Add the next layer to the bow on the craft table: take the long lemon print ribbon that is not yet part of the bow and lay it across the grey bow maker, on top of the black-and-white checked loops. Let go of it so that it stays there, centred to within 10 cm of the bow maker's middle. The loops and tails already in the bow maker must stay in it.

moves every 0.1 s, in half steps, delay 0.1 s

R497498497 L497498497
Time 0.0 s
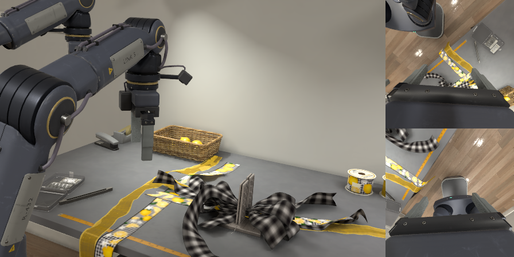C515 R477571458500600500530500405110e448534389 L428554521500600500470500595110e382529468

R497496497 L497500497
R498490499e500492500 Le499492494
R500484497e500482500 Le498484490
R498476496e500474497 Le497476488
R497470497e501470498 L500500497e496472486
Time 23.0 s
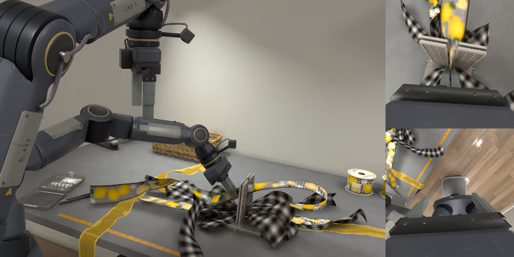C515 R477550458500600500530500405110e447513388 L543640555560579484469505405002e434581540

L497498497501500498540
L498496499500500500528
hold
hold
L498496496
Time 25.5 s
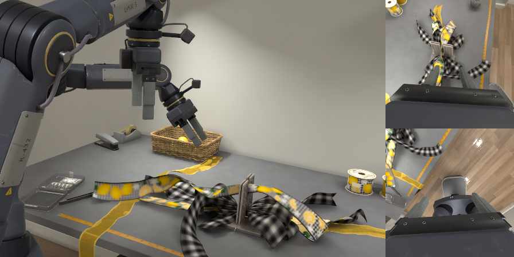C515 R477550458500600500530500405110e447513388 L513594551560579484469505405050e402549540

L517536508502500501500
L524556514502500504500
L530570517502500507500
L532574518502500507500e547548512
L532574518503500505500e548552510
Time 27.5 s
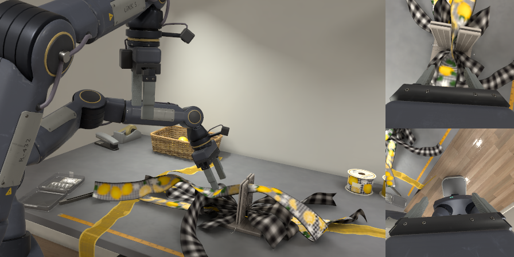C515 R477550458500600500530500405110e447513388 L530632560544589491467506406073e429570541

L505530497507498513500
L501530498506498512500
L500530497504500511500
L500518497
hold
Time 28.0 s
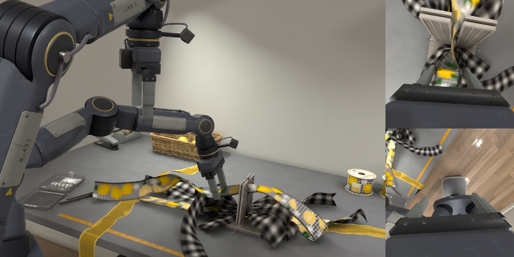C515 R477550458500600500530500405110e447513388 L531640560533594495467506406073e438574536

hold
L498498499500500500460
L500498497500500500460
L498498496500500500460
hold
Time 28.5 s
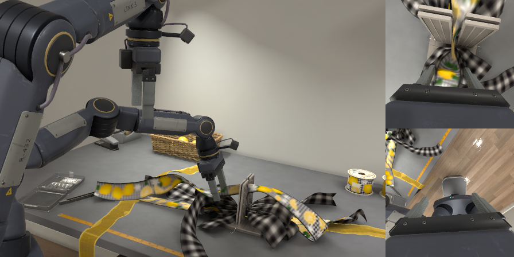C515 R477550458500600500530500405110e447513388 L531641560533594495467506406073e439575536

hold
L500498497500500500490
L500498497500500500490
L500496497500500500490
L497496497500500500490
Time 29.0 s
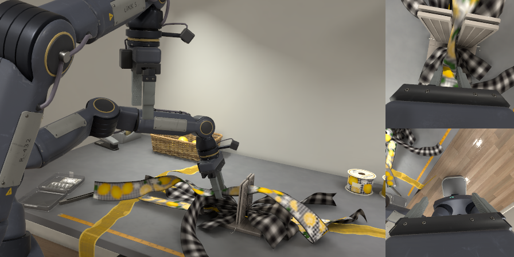C515 R477550458500600500530500405110e447513388 L531641560532594495467506406038e439575536

L497498497500500500460
L498498499501500498490
L500498497501500498491
L498496496500500500495
hold
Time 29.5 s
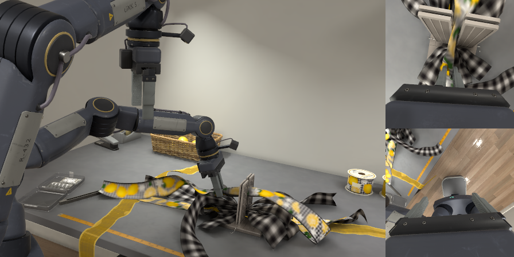C515 R477550458500600500530500405110e447513388 L531641560533594495467506406021e439574536

L500498497
hold
hold
hold
hold
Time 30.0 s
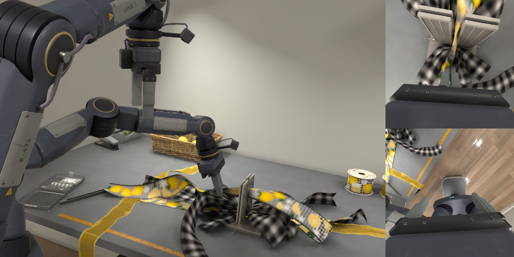C515 R477550458500600500530500405110e447513388 L531641560533594495467506406003e439575536

hold
L510492490498500496500
L522488482498500490500
L529490477498500490500
L529492480498500490500
L531496481498500490500
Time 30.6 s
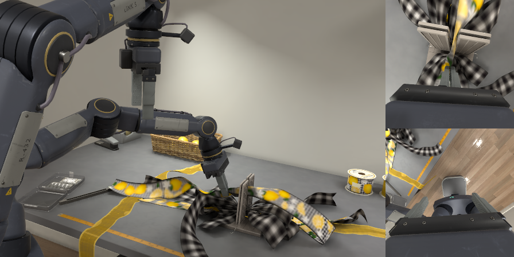C515 R477550458500600500530500405110e447513388 L536639557538592493467506406003e440575535

L528498481498500490500
L527500483496500492500
L524500486498500493500
L513502490498500496500
L505500494
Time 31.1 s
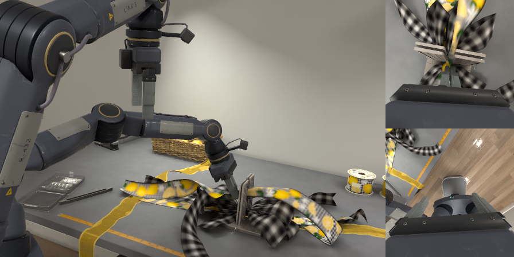C515 R477550458500600500530500405110e447513388 L544639554544589491468506406003e444578533

hold
hold
hold
hold
hold
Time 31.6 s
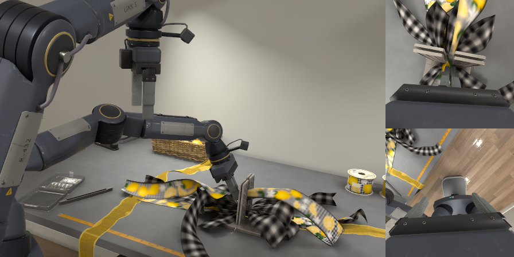C515 R477550458500600500530500405110e447513388 L544640554545589490468506406003e444578533

hold
L497498497500500500537
hold
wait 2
L500496497
hold
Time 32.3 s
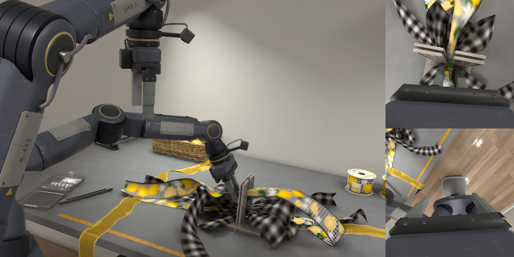C515 R477550458500600500530500405110e447513388 L544640554544589490468506406031e444578533

hold
L493486499501500498500
L486468504500500497500
L479452507498500496500e475482516
L477446507498500496500
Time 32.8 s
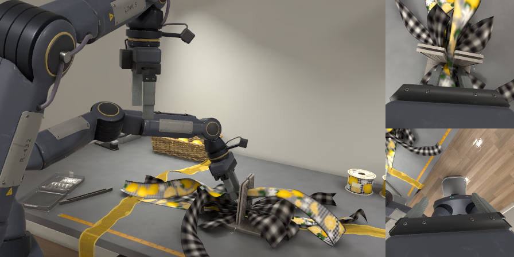C515 R477550458500600500530500405110e447513388 L543637554545589490468506406040e442576534

L475444503499500494500
L474442500498500493500
L468434498496500492500
L463424496496500492500
L455416492496500489500e439456515
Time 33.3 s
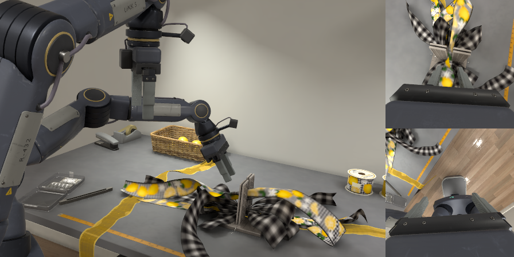C515 R477550458500600500530500405110e447513388 L536622555550586489468506405040e432567538

L448412489494500488500e429456515
L446416487494502488500e428456509
L448422484494502488500e431458503
L456438485496500489500e442468502
L464454487496500492500e456480501
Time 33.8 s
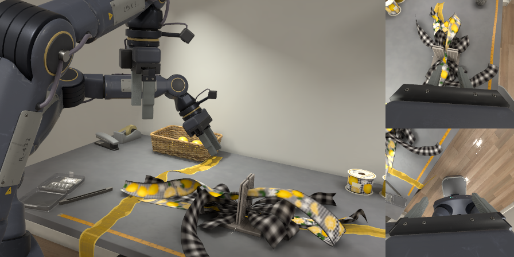C515 R477550458500600500530500405110e447513388 L523600553559579485469506405040e413554541

L479472491
hold
L498498496
hold
hold
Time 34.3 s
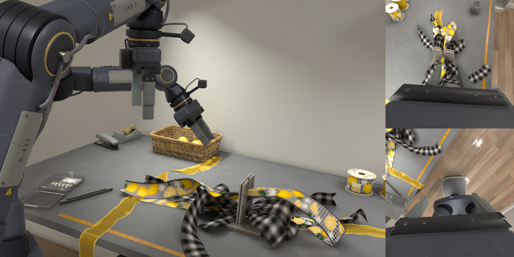C515 R477550458500600500530500405110e447513388 L519594552562577484469505405040e406551541

hold
hold
hold
hold
hold
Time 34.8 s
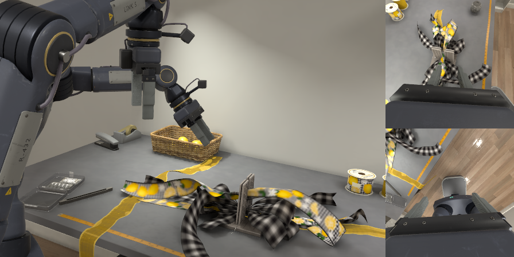C515 R477550458500600500530500405110e447513388 L519594552562577484469505405040e406551541

hold
hold
hold
hold
hold
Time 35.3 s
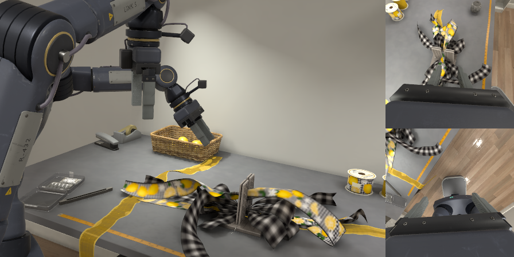C515 R477550458500600500530500405110e447513388 L519594552562577484469505405040e406551541

done
